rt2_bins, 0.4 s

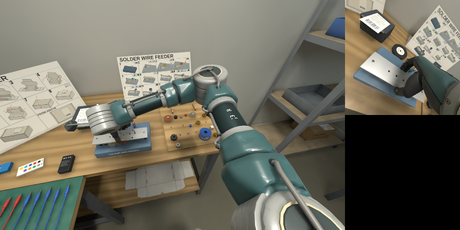R 545 -37 88, 0 0 -100, 93 -36 0, 52, tips 15 11 124, 23 79 125, 7 79 126, -10 43 56, -22 42 51. Base. Head -31 44. Camera 124 -45 553, 61 -37 -70, -52 -86 0

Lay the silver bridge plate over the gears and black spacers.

0 128 128 126 128 128 128 156 128 128 128 128 128 128 128 128 128 128 128 128 128 128 128 128 128 128 128 128
